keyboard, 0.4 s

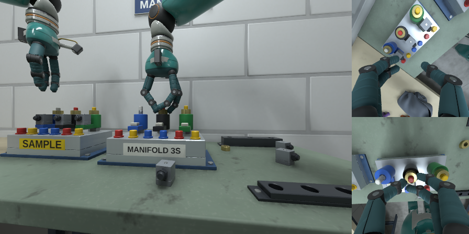R -39 -25 317, -1 100 0, 99 0 -12, 7, tips 0 -15 144, 12 20 147, -12 -2 139. L -357 -90 318, 0 100 1, 55 1 -83, 45, tips 0 31 145, 12 -31 147, -12 -31 146. Base. Head 6 0. Camera 104, 0 0 100, 100 0 0

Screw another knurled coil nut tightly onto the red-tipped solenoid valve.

R> z19 thumb 0 -11 1 index 0 6 0 middle 0 19 5
